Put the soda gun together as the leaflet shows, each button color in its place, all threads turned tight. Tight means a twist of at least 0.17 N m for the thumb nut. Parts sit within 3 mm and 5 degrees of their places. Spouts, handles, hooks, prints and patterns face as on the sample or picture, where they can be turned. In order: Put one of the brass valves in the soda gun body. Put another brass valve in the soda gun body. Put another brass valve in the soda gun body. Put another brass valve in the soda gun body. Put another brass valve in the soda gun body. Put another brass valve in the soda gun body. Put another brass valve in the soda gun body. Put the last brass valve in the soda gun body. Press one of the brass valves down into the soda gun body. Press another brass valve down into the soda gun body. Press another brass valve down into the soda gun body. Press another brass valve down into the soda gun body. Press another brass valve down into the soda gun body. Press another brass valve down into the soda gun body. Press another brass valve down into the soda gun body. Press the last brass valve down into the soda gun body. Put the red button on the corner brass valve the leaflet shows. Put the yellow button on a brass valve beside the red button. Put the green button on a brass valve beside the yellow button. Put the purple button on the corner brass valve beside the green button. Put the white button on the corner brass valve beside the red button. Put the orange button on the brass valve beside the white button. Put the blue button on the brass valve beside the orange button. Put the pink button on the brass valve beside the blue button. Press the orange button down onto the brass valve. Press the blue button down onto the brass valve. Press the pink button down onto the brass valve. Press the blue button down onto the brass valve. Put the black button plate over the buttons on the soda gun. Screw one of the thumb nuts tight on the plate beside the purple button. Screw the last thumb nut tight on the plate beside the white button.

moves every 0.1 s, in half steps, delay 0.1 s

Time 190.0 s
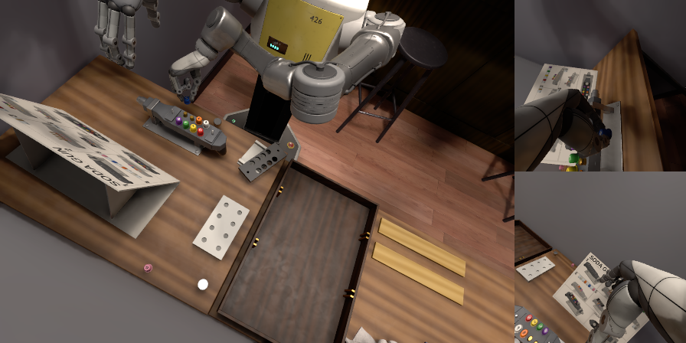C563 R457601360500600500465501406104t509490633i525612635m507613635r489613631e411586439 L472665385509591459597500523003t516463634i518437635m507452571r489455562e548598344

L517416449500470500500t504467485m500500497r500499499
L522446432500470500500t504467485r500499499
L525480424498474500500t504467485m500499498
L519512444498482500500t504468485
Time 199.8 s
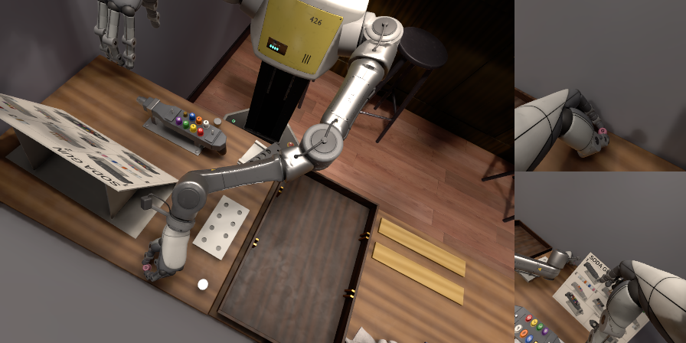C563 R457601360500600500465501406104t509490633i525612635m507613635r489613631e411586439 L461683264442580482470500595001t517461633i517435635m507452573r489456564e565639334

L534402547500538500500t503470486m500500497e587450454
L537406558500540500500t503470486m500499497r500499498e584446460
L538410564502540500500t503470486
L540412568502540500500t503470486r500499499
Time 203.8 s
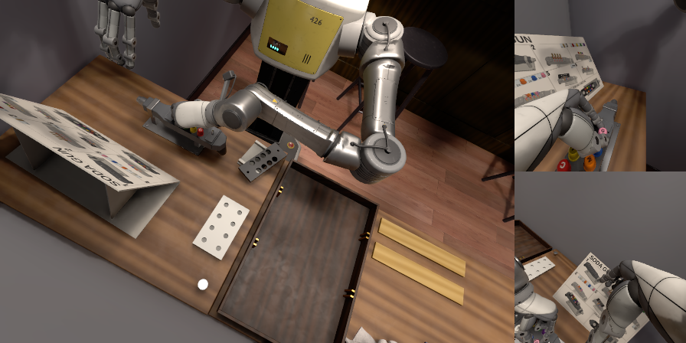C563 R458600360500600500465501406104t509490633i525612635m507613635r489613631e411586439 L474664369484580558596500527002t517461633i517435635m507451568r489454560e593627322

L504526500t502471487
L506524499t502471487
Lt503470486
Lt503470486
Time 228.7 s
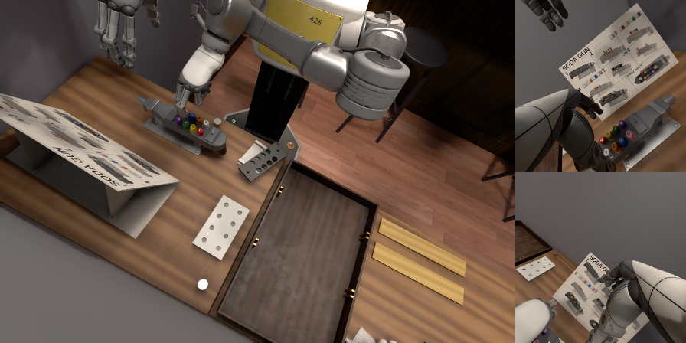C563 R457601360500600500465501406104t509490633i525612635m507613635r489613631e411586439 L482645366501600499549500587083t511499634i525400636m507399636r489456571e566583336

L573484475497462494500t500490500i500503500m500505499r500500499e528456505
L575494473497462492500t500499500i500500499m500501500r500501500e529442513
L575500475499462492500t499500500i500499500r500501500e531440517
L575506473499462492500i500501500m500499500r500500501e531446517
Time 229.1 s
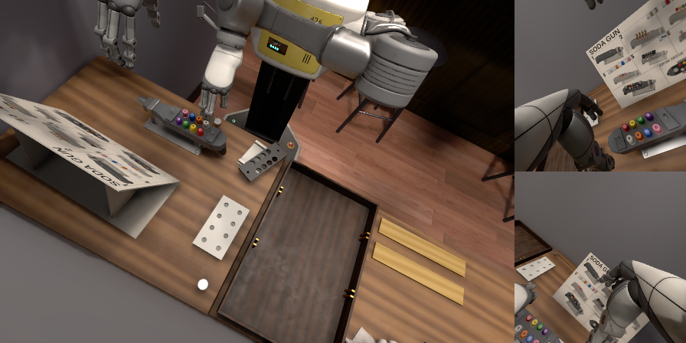C563 R458601360500600501465501406104t509490633i525612635m507613635r489613631e411586439 L496641361506600498524500597074t511493634i525402636m507403635r489457571e572573338

L573514471499462492500i500502500e525466508
L571524471499462492500m500501500e520484502
L565534472501462492500e511482507
L559544471501460492500r500500499e504490504
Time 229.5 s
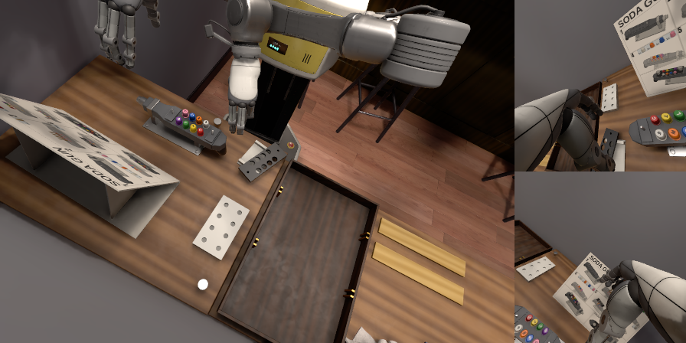C563 R458600360500600500465501406104t509490633i525612635m507613635r489613631e411586439 L511644355511599500496500600077t511496634i525402635m507402635r489457572e578565339

L553550473501460492500
L549556474501462492500
L545558474503464492500
L543560474503462494500
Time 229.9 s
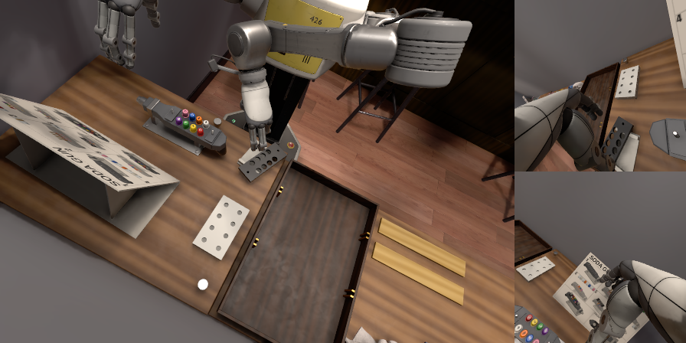C563 R457601360500600500465501406104t509490633i525612635m507613635r489613631e411586439 L523657348516599506465500594077t511496634i525402635m507403635r489457571e579568337

L542562476503462494500
L540564478503464494500
L532562483503470494500
L519556490500480496500
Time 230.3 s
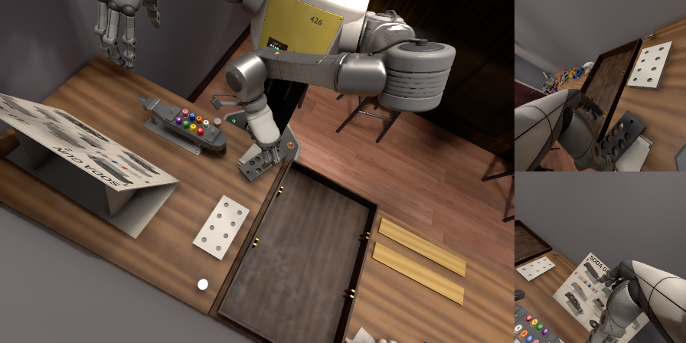C563 R458601360500600500465501406104t509490633i525612635m507613635r489613631e411586439 L532671343517598513441500581077t511496634i525402635m507403635r489457571e579577333

L508540499500490498500
L504516502500496500500
L502502502
hold
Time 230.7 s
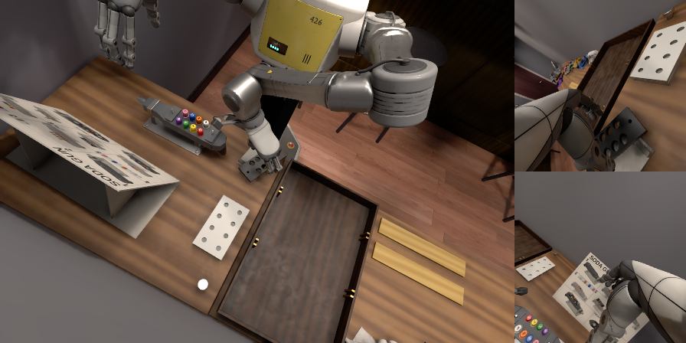C563 R457601360500600500465501406104t509490633i525612635m507613635r489613631e411586439 L533678342518597515435500576077t511496634i525402635m507403635r489457571e578581332

hold
L502522500
L500542500
L500542502
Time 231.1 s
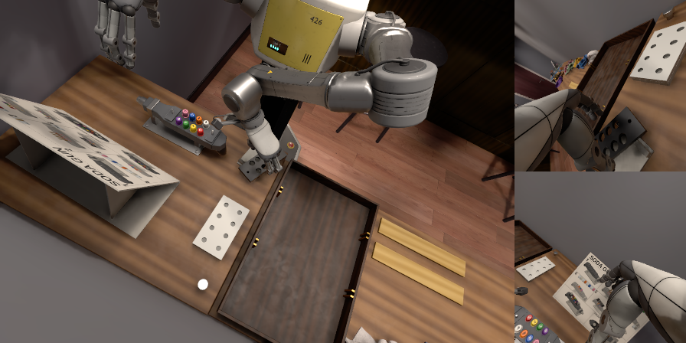C563 R458600360500600500465501406104t509490633i525612635m507613635r489613631e411586439 L533679342517597515435500576077t511496634i525402635m507403635r489457571e577582331

L502528502
L504512502
hold
hold
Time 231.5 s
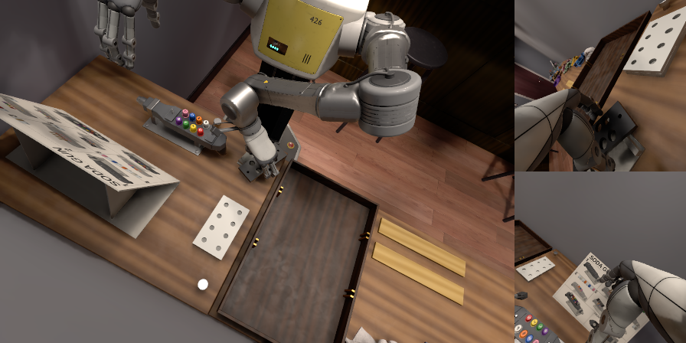C563 R457601360500600501465501406104t509490633i525612635m507613635r489613631e411586439 L533686342518597515435500576077t511496634i525402635m507403635r489457571e575587330

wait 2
L502500500
hold
L502498500
L500498500
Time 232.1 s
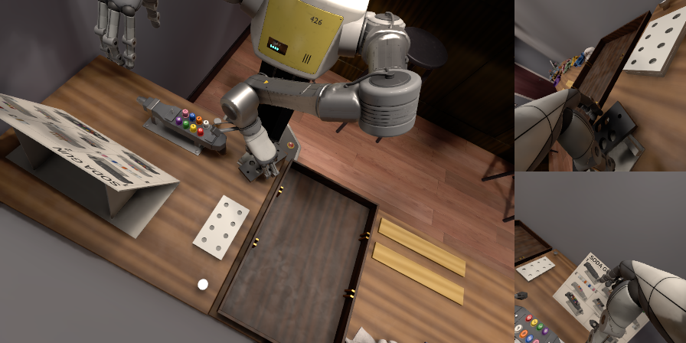C563 R458601360500600500465501406104t509490633i525612635m507613635r489613631e411586439 L533686342518597515435500576077t511496634i525402635m507403635r489457571e575587330

hold
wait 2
L504498502
L506496503
L504498502
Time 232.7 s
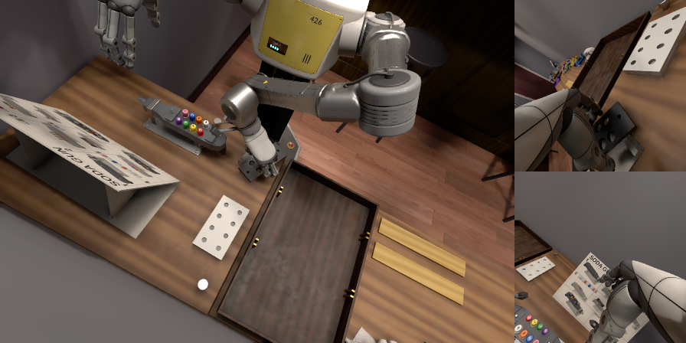C563 R458601360500600500465501406104t509490633i525612635m507613635r489613631e411586439 L532686342518597515435500576077t511496634i525402635m507403635r489457571e575587330

hold
hold
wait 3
L504498502
hold
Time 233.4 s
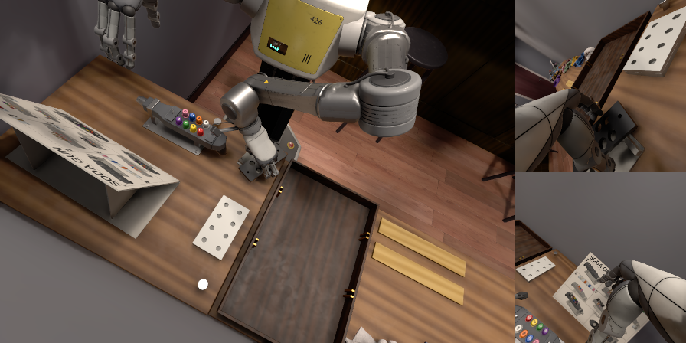C563 R458601360500600500465501406104t509490633i525612635m507613635r489613631e411586439 L533686343518597515435500576077t511496634i525402635m507403635r489457571e575587330

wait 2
Lt500498500i500504500m500503500
Lt501497500i500505500m500505500
Li500505500m500505500
Lt501497500i500505500m500505500
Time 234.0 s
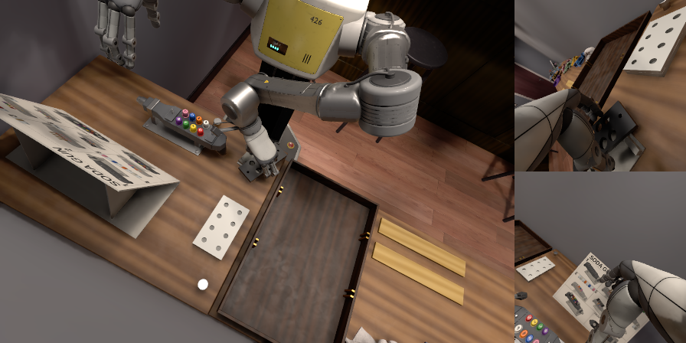C563 R458601360500600500465501406104t509490633i525612635m507613635r489613631e411586439 L533686343517597515435500576071t511494634i525406635m507406635r489457571e575587330

Lt501497500i500505500m500505500
Lt501496500i500505500m500505500
Lt501496500i500505500m500505500
Lt501496500i500505500m500505500
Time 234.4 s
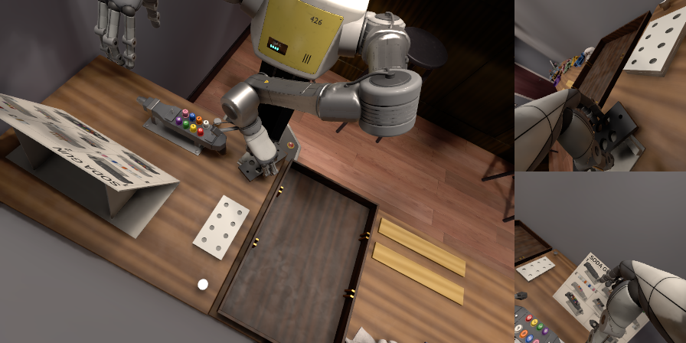C563 R458601360500600500465501406104t509490633i525612635m507613635r489613631e411586439 L533686343517597515435500576060t512489634i525413635m507413635r489457571e575587330

Lt501496500i500505500m500505500
Lt500498500i500501500m500501500
Lt500490500i500503500m500503499r500500498
Lt501483498i499506499m500506498r500500497
Lt501481498i499508499m500508498r500500497
Lt501481498i499510499m500510498r500500497
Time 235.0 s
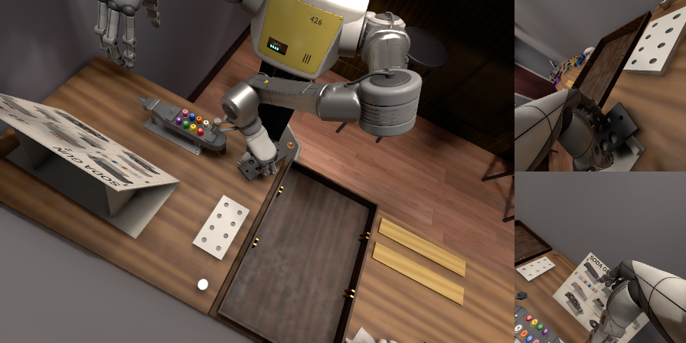C563 R458601360500600500465501406104t509490633i525612635m507613635r489613631e411586439 L533686343517597515435500576056t512488634i526415635m507415635r489457569e575587330

L502486502500502500500t501482498r500500497
L502466502500506500500t501482498r500500497
L496446504500514500500t501482498r500499497
L485432509500526500500t501482498r500499497
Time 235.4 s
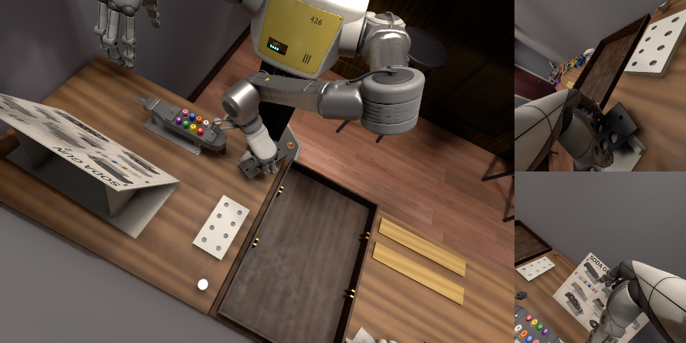C563 R457601360500600501465501406104t509490633i525612635m507613635r489613631e411586439 L533681343518597514438500578055t512487634i525416636m507415635r489457565e577582331

L470426515500534500500t501482498r500499497
L458430520500536500500t501482498
L450438523500536500500t501482498r500499498
L441446525500538500500t501482498
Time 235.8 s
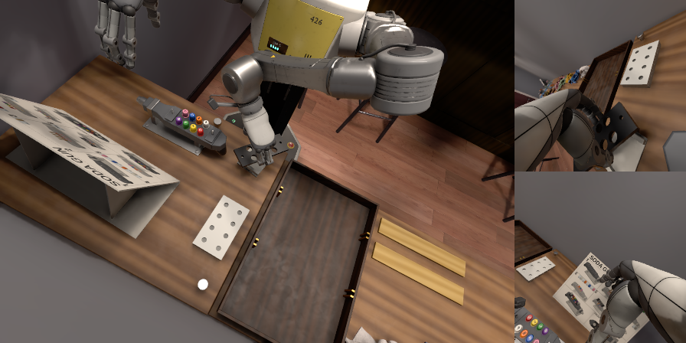C563 R458600360500600500465501406104t509490633i525612635m507613635r489613631e411586439 L527668345521597510455500589055t512487634i525416636m507415635r489455562e576575335

L437454526500538502500t501482498r500498499
L435460528500536502500t501482498
L433466530500536502500t501482498
L429474531500536500500t501482498e459494526
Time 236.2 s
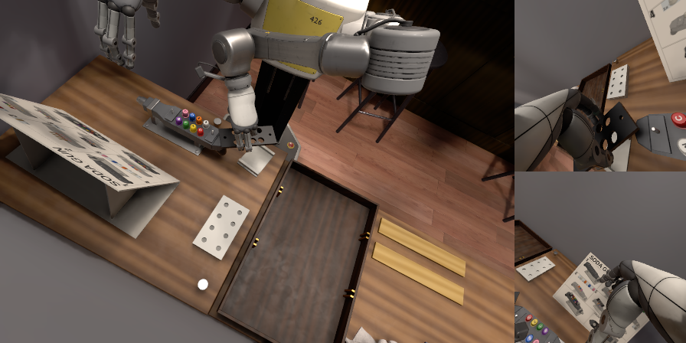C563 R458601360500600501465501406104t509490633i525612635m507613635r489613631e411586439 L511657351523597503485500599055t512487634i525416636m507415635r489453560e568570341

L427482531500536500500t501482498e460500524
L427488531500538502500t501482498m499510498e460506522
L427496531502538502500t501482498
L427498531502536502500t501482498
